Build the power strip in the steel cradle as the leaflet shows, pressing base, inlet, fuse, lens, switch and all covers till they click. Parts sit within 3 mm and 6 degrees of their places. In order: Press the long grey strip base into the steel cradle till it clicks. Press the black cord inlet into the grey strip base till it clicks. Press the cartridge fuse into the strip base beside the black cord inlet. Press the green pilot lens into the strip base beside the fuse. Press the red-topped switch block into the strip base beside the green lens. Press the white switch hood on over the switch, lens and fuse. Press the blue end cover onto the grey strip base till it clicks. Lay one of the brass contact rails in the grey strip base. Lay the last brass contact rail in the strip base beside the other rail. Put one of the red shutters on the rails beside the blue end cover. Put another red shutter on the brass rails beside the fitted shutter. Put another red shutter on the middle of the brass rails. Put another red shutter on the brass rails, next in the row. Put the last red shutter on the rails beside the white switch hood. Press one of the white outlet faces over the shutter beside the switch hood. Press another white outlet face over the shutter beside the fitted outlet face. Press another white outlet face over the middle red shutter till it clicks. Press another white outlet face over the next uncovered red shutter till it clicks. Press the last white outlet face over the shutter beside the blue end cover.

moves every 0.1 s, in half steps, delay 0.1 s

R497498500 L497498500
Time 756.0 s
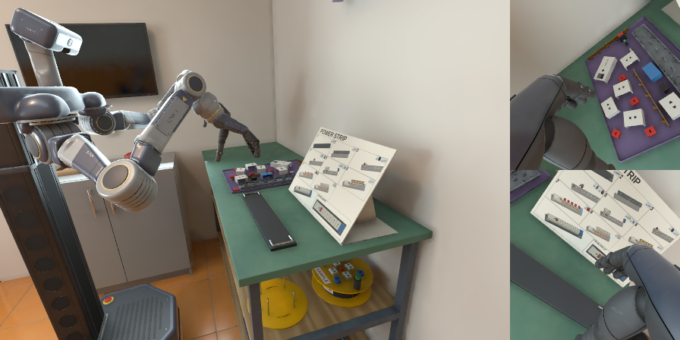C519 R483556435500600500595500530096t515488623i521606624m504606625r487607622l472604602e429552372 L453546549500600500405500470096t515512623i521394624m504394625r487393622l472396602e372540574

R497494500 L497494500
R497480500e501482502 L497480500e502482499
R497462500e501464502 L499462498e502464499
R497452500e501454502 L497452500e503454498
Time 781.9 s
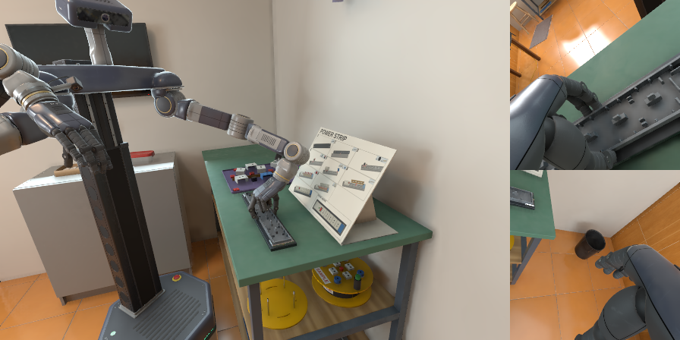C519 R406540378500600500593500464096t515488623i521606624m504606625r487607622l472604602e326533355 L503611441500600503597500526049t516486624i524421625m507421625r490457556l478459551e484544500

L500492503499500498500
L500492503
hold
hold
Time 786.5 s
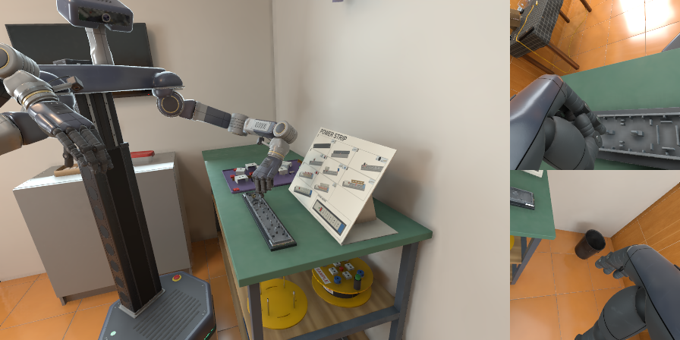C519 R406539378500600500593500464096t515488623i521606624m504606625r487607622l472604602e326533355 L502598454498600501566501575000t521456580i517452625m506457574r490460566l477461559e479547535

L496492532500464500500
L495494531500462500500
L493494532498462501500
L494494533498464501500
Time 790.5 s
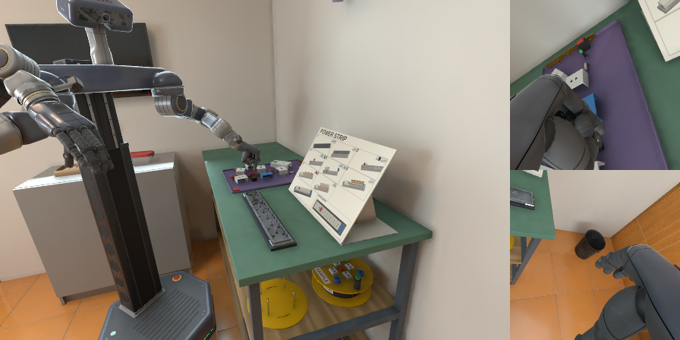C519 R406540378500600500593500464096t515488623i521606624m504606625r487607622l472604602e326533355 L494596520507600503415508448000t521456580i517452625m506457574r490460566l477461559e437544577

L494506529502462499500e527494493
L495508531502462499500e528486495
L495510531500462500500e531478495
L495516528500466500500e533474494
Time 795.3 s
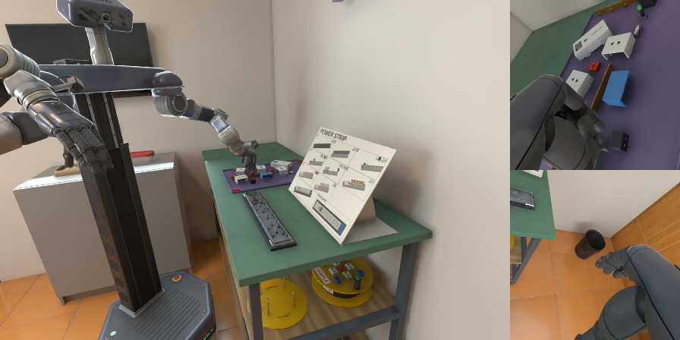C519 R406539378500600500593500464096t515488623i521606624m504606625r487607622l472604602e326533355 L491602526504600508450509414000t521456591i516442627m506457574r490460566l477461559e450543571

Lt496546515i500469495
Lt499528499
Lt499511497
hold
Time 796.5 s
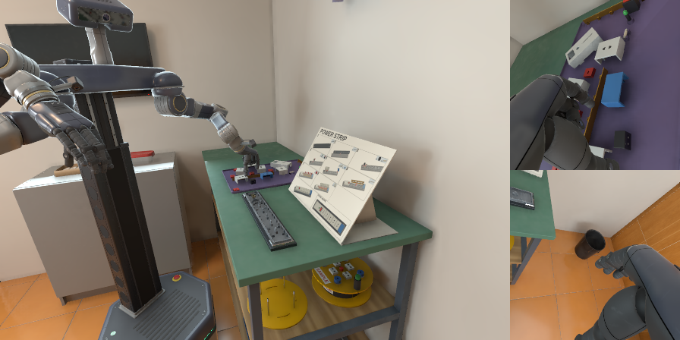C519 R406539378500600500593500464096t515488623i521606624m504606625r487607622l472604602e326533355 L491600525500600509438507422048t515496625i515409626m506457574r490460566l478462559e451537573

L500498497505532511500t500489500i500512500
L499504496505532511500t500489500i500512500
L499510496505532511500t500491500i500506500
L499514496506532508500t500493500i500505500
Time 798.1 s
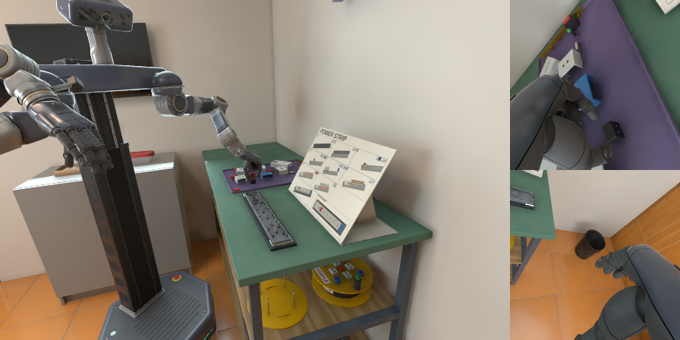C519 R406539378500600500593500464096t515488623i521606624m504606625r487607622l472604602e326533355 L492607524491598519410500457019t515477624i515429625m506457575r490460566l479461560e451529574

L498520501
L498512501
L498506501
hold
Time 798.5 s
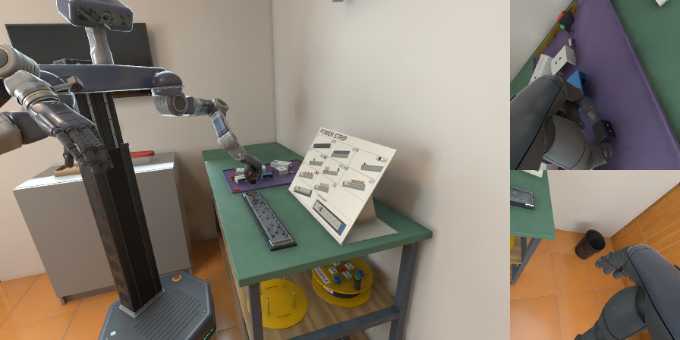C519 R406539378500600500593500464096t515488623i521606624m504606625r487607622l472604602e326533355 L492611524491598519410500457019t515477624i515429625m506457575r490460566l479461560e451532574

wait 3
Lt500495500i499505500
hold
Lt500495500i500505500
Lt500495500i500506500
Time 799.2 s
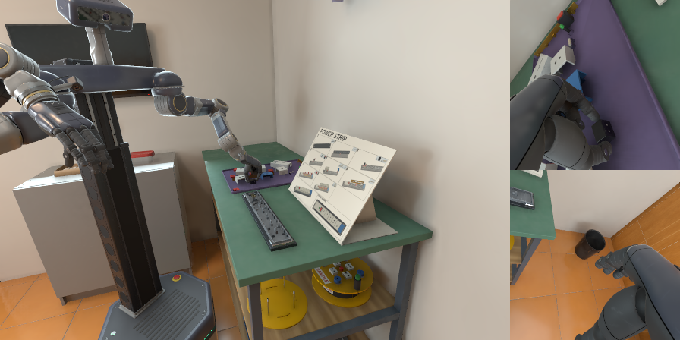C519 R406539378500600500593500464096t515488623i521606624m504606625r487607622l472604602e326533355 L492611524491598519410500457013t515473624i515433626m506457575r490460566l479461560e452532574

Lt500496500i500506500
Lt501500500i500502500
Lt501494498i501507498m500500499r500500499l500500499
Lt501486496i502514495m500500497r500500497l500500497
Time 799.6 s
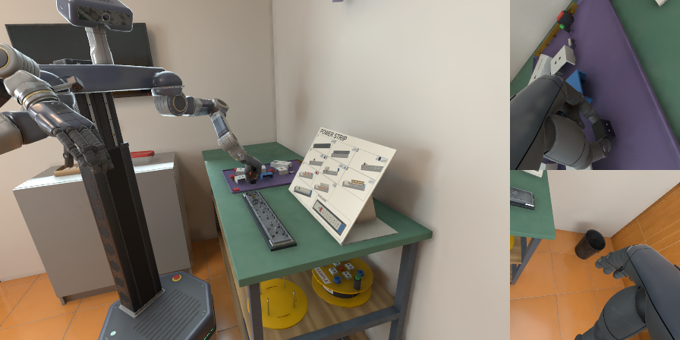C519 R406539378500600500593500464096t515488623i521606624m504606625r487607622l472604602e326533355 L492611524491598519410500457011t515472625i515435626m506457575r490460566l479461560e452532574

Lt501479493i503519493l501500497
Lm500500497r500500497
L498492501t502479493i503519493m500500497r500500497l501499498
L498476501500502500500m500500497l501500498e502480503
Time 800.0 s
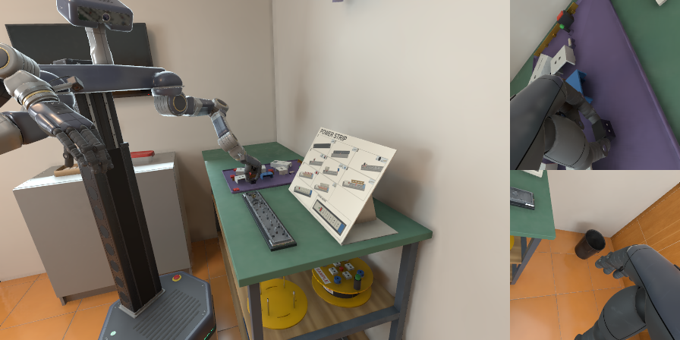C519 R406539378500600500593500464096t515488623i521606624m504606625r487607622l472604602e326533355 L492611524491598519410500457008t515470624i515437625m506457572r490460563l479461557e452532574

L500464500500508500500m500500497r500500497l500500498
L504466495500520500500m500500497r500500497l500500498
L507474493500528500500
L509482491500532500500m500500497r500499497l500499498
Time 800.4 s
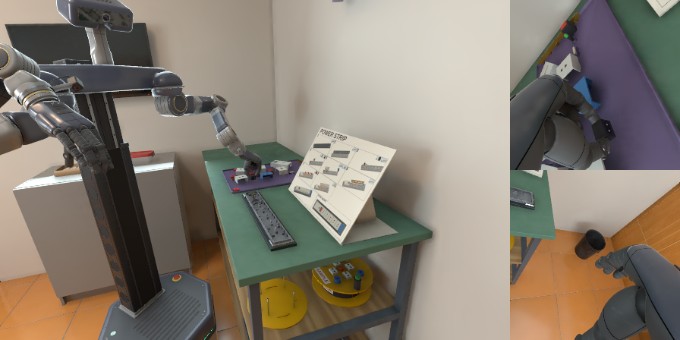C519 R406539378500600500593500464096t515488623i521606624m504606625r487607622l472604602e326533355 L492605524492598520407500464008t515470624i515437625m506456568r490460560l479460554e451527575

L509486491499532498500
L509488491499532498500m500500497l500499498e487464509
L507490490500532500500e492462506
L507492490500532500500m500499498r499499499l500499499e491468504
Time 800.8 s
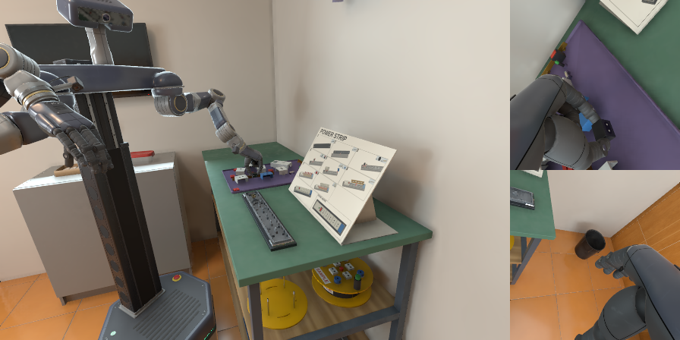C519 R406539378500600500593500464096t515488623i521606624m504606625r487607622l472604602e326533355 L495602522498598521400500491008t515470624i515437625m506456564r490459557l478459552e448517577

L507492493500526500500e491474504
L503496498498514501500e492484503
L500498500r500498499
L498500501499500498500
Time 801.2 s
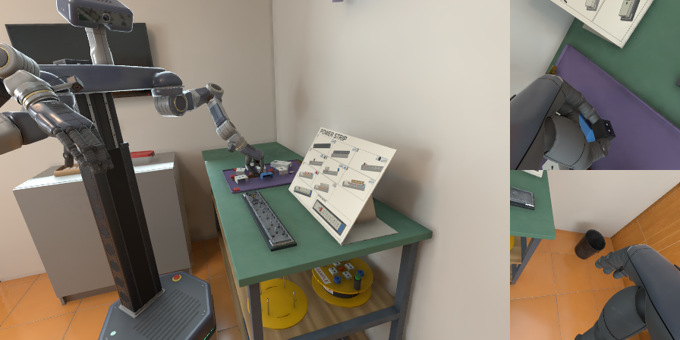C519 R406539378500600500593500464096t515488623i521606624m504606625r487607622l472604602e326533355 L496601520501598521400499506009t515470624i515437625m506455563r490458556l478458551e447514578

hold
hold
Le497506502
Le480534509
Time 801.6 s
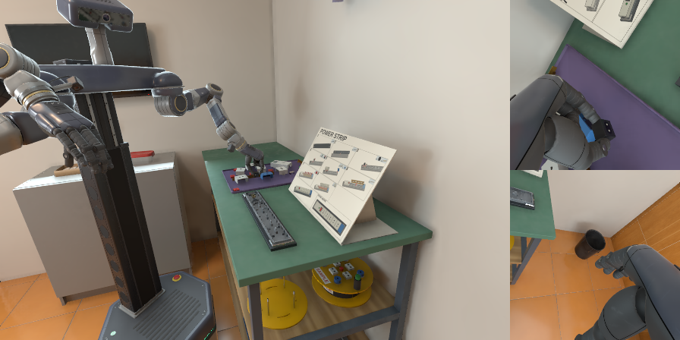C519 R406539378500600500593500464096t515488623i521606624m504606625r487607622l472604602e326533355 L496601520501598520400500506009t515470624i515437625m506455563r490457556l478458551e446514578

Le465560513
Le458572510
Le457568509
Le457572501
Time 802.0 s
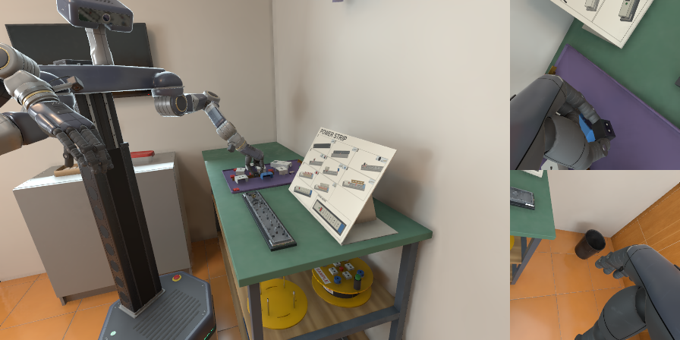C519 R406539378500600500593500464096t515488623i521606624m504606625r487607622l472604602e326533355 L496601520501598520400500506009t515470624i515437625m506455563r490457556l478458551e440525580

Le458574496
Le459572490
L499494498500506500500e469542495
L495480493500520500500e493470510
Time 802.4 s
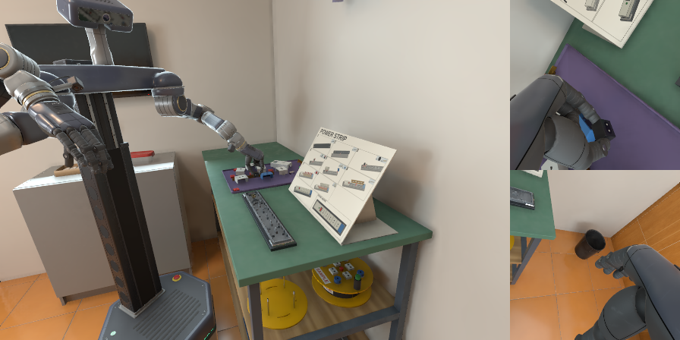C519 R406539378500600500593500464096t515488623i521606624m504606625r487607622l472604602e326533355 L496601520501598520400500506009t515470624i515437625m506455563r490457556l478458551e429542580

L495472489500534500500e512408521
L495478486500538500500e509406520
L494486485500538500500e501430512
L494490485500538500500
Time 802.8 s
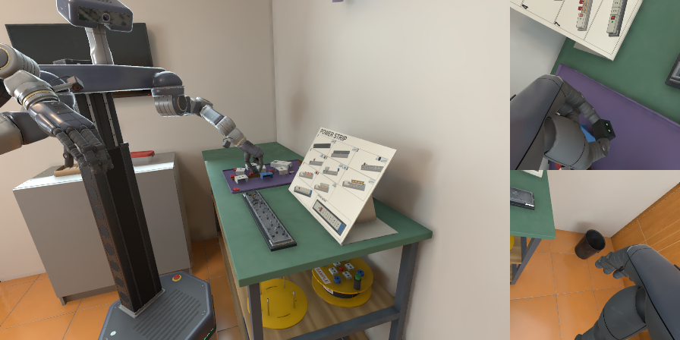C519 R406540378500600500593500464096t515488623i521606624m504606625r487607622l472604602e326533355 L496597518505598520404500527009t515470624i515437625m506455563r490457556l478458551e431528582

L494492487500538500500
L494494487499538498500
L495494486499538498500
L495496486498538501500
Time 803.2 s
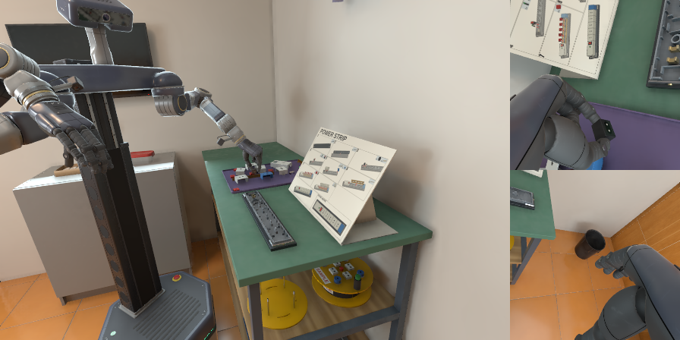C519 R406539378500600500593500464096t515488623i521606624m504606625r487607622l472604602e326533355 L495595514512598518417500556009t515470624i515437625m506455563r490457556l478458551e431514583

L494498485498538501500
L495498486500538500500
L495496489500532500500
L498496494500518500500
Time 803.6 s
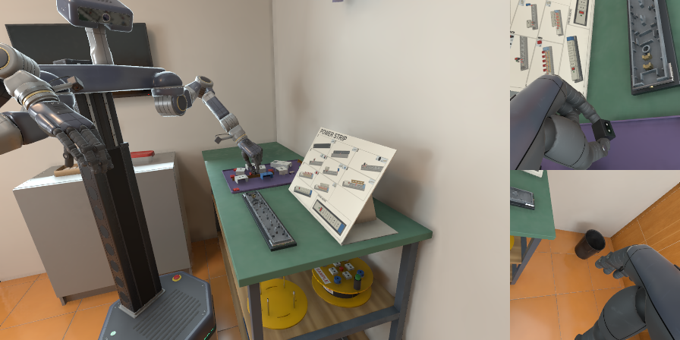C519 R406539378500600500593500464096t515488623i521606624m504606625r487607622l472604602e326533355 L495595511516598514437500577009t515470624i515437625m506455563r490457556l478458551e438498579

hold
hold
hold
Le486518512
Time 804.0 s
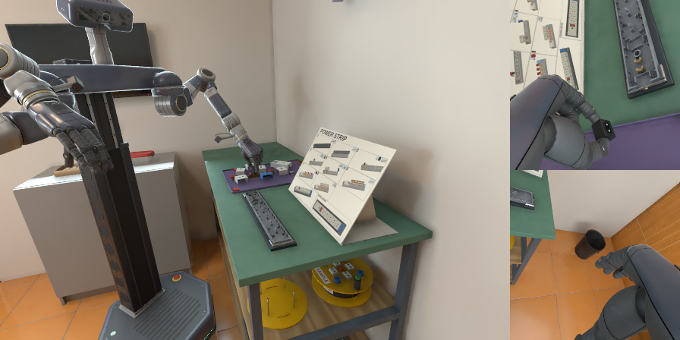C519 R406539378500600500593500464096t515488623i521606624m504606625r487607622l472604602e326533355 L495594510517598513441499580009t515470624i515437625m506455563r490457556l478458551e439496578

Le477536519
Le474546519
Le473552517
Le468558518
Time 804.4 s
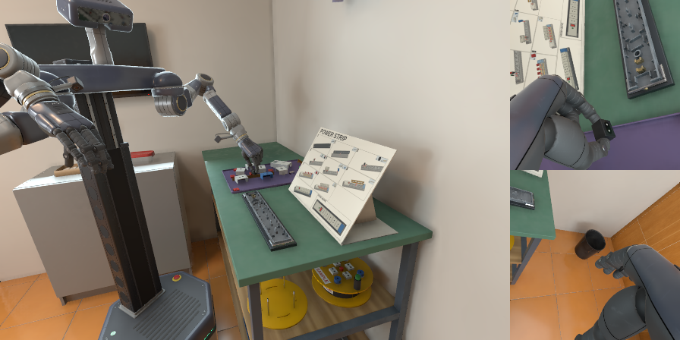C519 R406540378500600500593500464096t515488623i521606624m504606625r487607622l472604602e326533355 L495594510517598513440500580009t515470624i515437625m506455563r490457556l478458551e435503581

L497500500500506500500e480538509
L494500492500520500500e515472494
L494498487500532500500e543428477
L496496488500536500500e535446480
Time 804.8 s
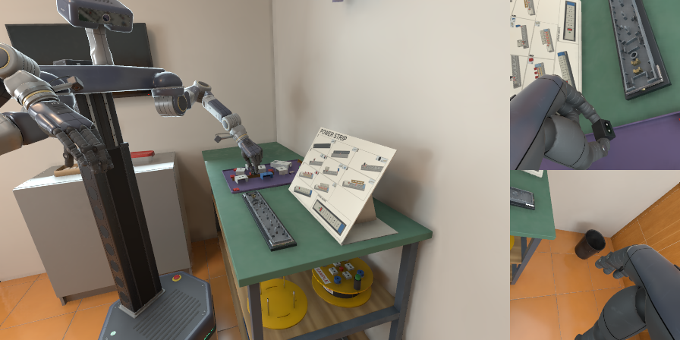C519 R406539378500600500593500464096t515488623i521606624m504606625r487607622l472604602e326533355 L494594509517598511446500584009t515470624i515437625m506455563r490457556l478458551e433508582

L498496487499538498500e511500495
L496498488499538498500e491542511
L494498487498538501500
L495498486500540500500
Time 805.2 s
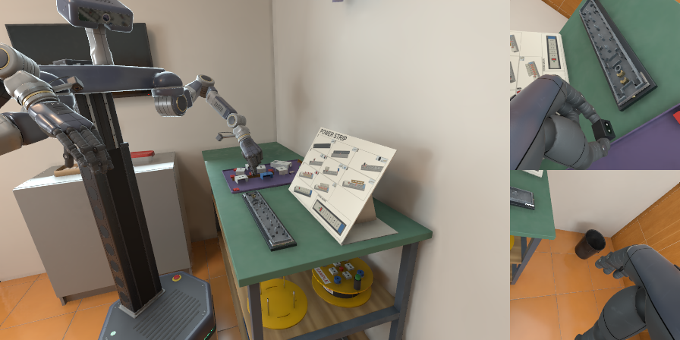C519 R406540378500600500593500464096t515488623i521606624m504606625r487607622l472604602e326533355 L494594506520598506471500596009t515470624i515437625m506455563r490457556l478458551e436505581

L497498485500540500500
L497498485500538500500
L495500486500538500500e521526495
L495500486500538500500
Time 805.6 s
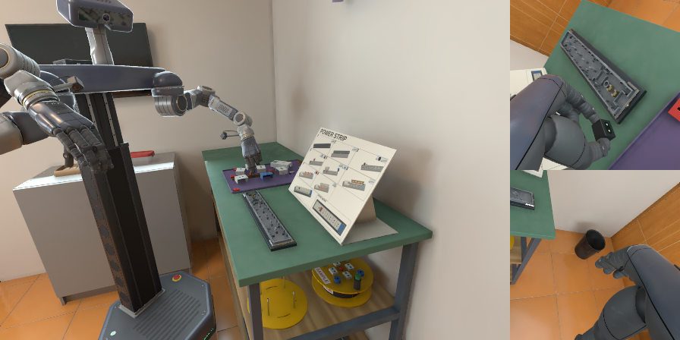C519 R406539378500600500593500464096t515488623i521606624m504606625r487607622l472604602e326533355 L493594503521598500500500600009t515470624i515437625m506455563r490457556l478458551e437516582

L495500486500538500500
L495500486500538500500
L495502486500538500500
L497502485500536500500e537510483
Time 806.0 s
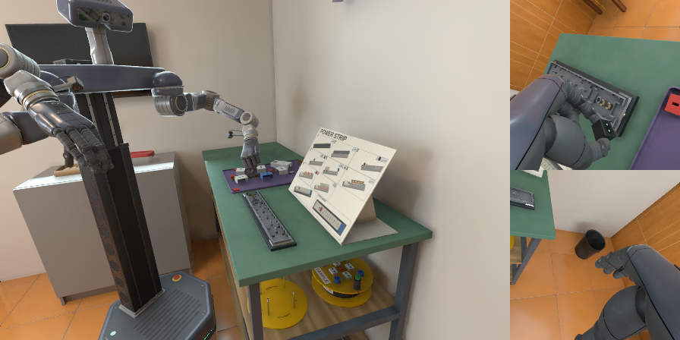C519 R406539378500600500593500464096t515488623i521606624m504606625r487607622l472604602e326533355 L492594499520598494529500596009t515470624i515437625m506455563r490457556l478458551e442521580

L497502485500536500500e537504483
L496502488500538500500e537520479
L495502486500538500500
L495504486500538500500
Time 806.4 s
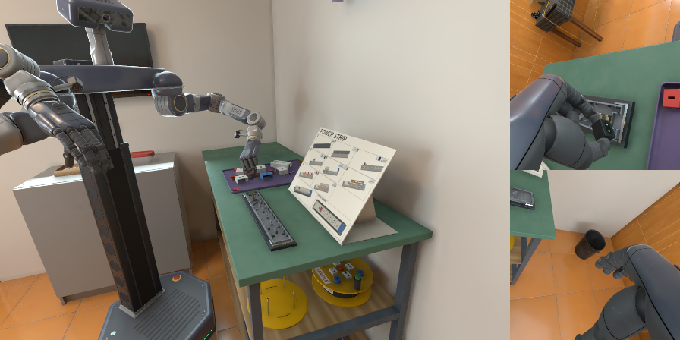C519 R406539378500600500593500464096t515488623i521606624m504606625r487607622l472604602e326533355 L492595496517598488555500584009t515470624i515437625m506455563r490457556l478458551e450525576

L497506485500538500500
L498506487500538500500
L496508488500538500500e541500471
L495510486500536500500
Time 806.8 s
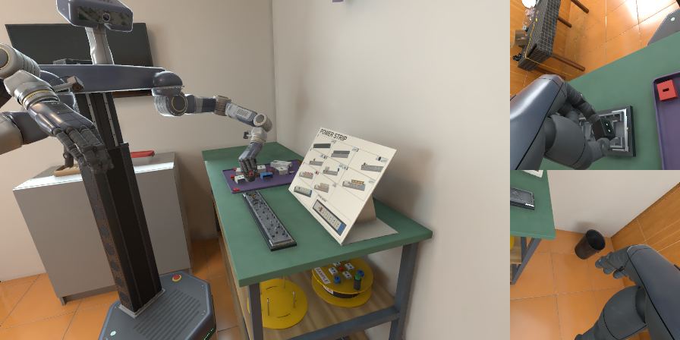C519 R406539378500600500593500464096t515488623i521606624m504606625r487607622l472604602e326533355 L491596493513598484577500564009t515470624i515437625m506455563r490457556l478458551e458528570

L497512485502536499500
L498516487502538499500
L496524488500536500500
L497534492500526500500e527514469
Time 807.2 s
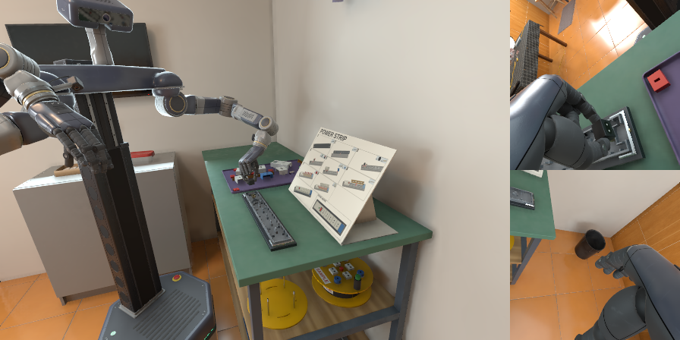C519 R406539378500600500593500464096t515488623i521606624m504606625r487607622l472604602e326533355 L491599489508598481592500540009t515470624i515437625m506455563r490457556l478458551e466529563

L498536497500514500500e517512478
L497522500500506500500
hold
hold
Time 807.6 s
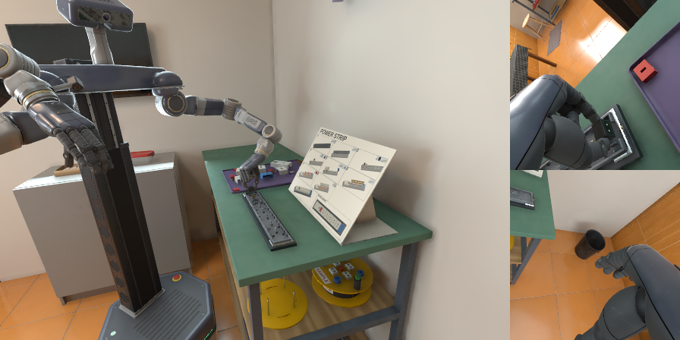C519 R406539378500600500593500464096t515488623i521606624m504606625r487607622l472604602e326533355 L490606488505598480596500527009t515470624i515437625m506455563r490457556l478458551e470532559

L500502500
L503506500499500498500
L501506502
L498506501
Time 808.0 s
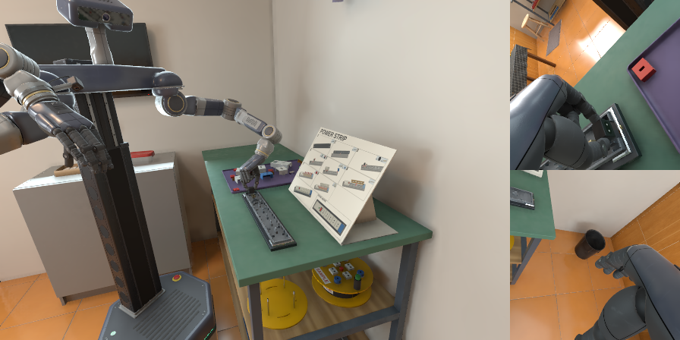C519 R406539378500600500593500464096t515488623i521606624m504606625r487607622l472604602e326533355 L491606488506598480596500527009t515470624i515437625m506455563r490457556l478458551e470532558

L498508501
L498508501t503480494
L498506501
hold
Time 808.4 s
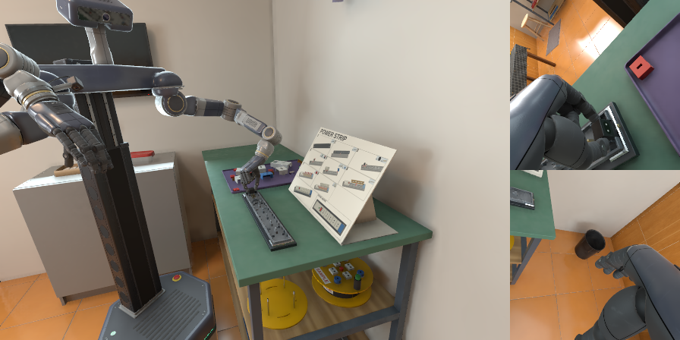C519 R406539378500600500593500464096t515488623i521606624m504606625r487607622l472604602e326533355 L490608488506598479596500527009t514470624i515437625m506455563r490457556l478458551e470533558

hold
L500498503
L500492503
hold
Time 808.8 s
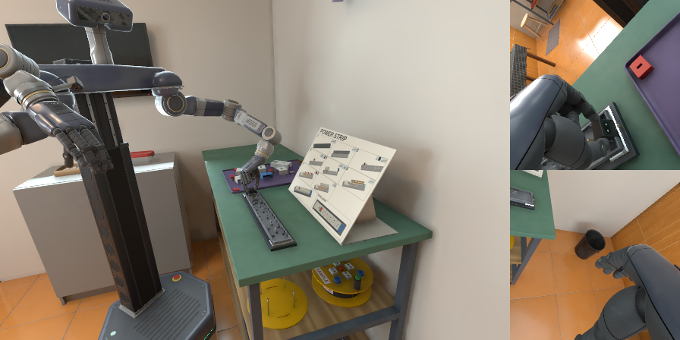C519 R406540378500600500593500464096t515488623i521606624m504606625r487607622l472604602e326533355 L491607488506598480596500527009t514470624i515437625m506455563r490457556l478458551e470533558

hold
hold
hold
L498500501500502500500
L498506501
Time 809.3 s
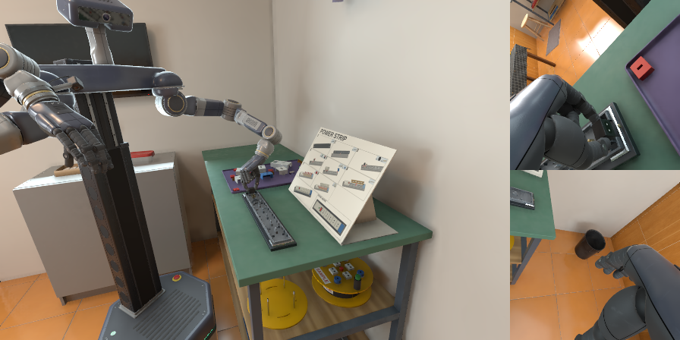C519 R406539378500600500593500464096t515488623i521606624m504606625r487607622l472604602e326533355 L491607488506598479596500527009t515470624i515437625m506455563r490457556l478458551e470533559

L498510501
L498510501
hold
hold
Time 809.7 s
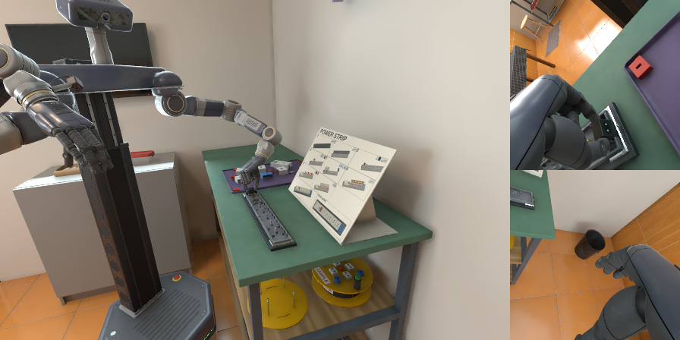C519 R406539378500600500593500464096t515488623i521606624m504606625r487607622l472604602e326533355 L490608488506598479596500526009t514470624i515437625m506455563r490457556l478458551e470533558

L500498503t505480494
L500494503
L498496501
L498498501
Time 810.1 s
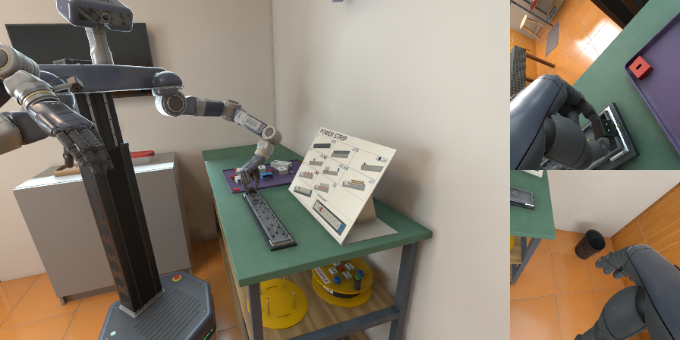C519 R406540378500600500593500464096t515488623i521606624m504606625r487607622l472604602e326533355 L491607488506598480596500526009t515470624i515437625m506455563r490457556l478458551e470533558

L498498501
hold
hold
hold
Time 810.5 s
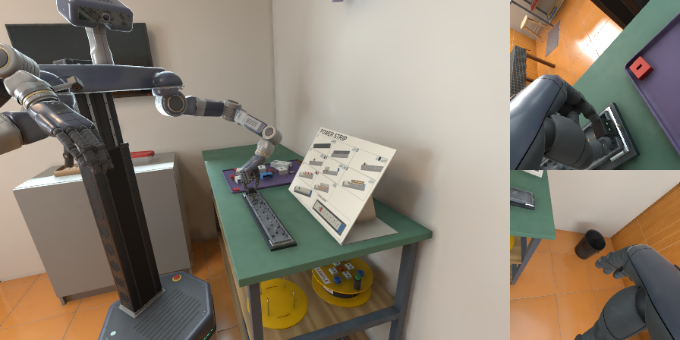C519 R406539378500600500593500464096t515488623i521606624m504606625r487607622l472604602e326533355 L491607488506598479596500526009t517470624i515437625m506455563r490457556l478458551e470533558

L498500501
L498506501
L498510501e502498499
L498508501
Lt500480493
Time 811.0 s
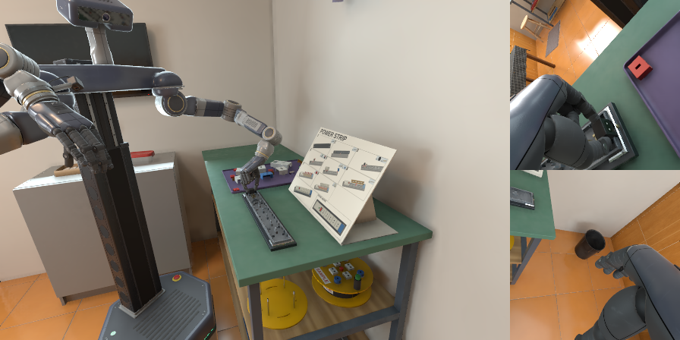C519 R406539378500600500593500464096t515488623i521606624m504606625r487607622l472604602e326533355 L490608488506598479596500526009t517470624i515437625m506455563r490457556l478458551e470533558

hold
hold
L498494501
L498488501
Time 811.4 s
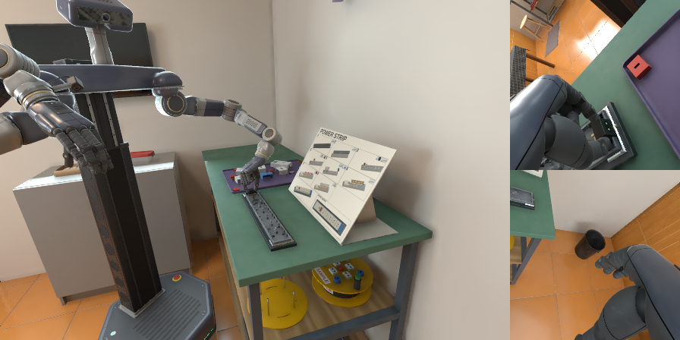C519 R406539378500600500593500464096t515488623i521606624m504606625r487607622l472604602e326533355 L490608488506598479596500526009t516470624i515437625m506455563r490457556l478458551e470533558

hold
hold
hold
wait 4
L499500498498504501500
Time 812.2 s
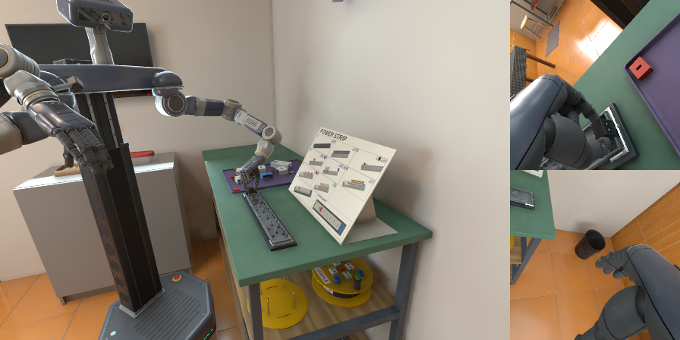C519 R406539378500600500593500464096t515488623i521606624m504606625r487607622l472604602e326533355 L490607488506598479596500526009t516470624i515437625m506455563r490457556l478458551e470532558

L499502498497506502500
L500504500497504502500
L498508501
hold
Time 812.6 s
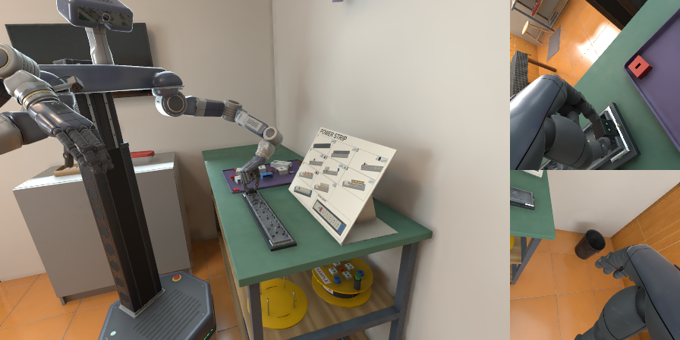C519 R406539378500600500593500464096t515488623i521606624m504606625r487607622l472604602e326533355 L491608488504597478597502524009t516470624i515437625m506455563r490457556l478458551e470533558

hold
hold
L498492501
L498488501
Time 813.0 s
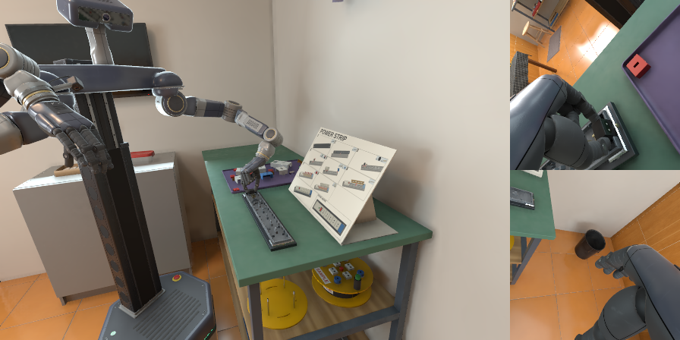C519 R406539378500600500593500464096t515488623i521606624m504606625r487607622l472604602e326533355 L490608488504597477597502524009t515470624i515437625m506455563r490457556l478458551e470534557

L498490501
hold
hold
hold
L499500498502500499500
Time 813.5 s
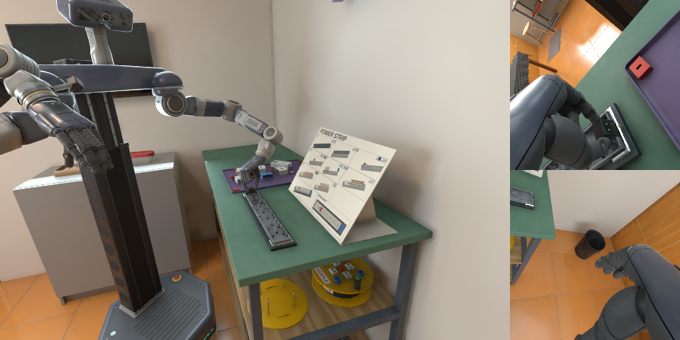C519 R406539378500600500593500464096t515488623i521606624m504606625r487607622l472604602e326533355 L490607488504597478597502524009t516470624i515437625m506455563r490457556l478458551e470533558

L499502498
L498506501502500499500
L498510501
hold
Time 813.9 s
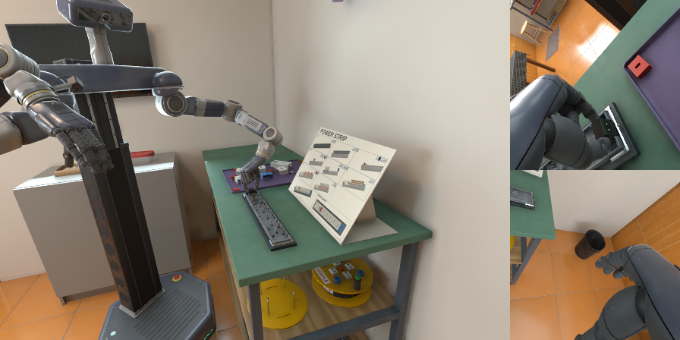C519 R406539378500600500593500464096t515488623i521606624m504606625r487607622l472604602e326533355 L491608488504598479597501524009t516470624i515437625m506455563r490457556l478458551e471533557

hold
hold
L498504501497498500500t502471488i506529487
L500510500t503463482i507537481
L500512500t504462481i508537480
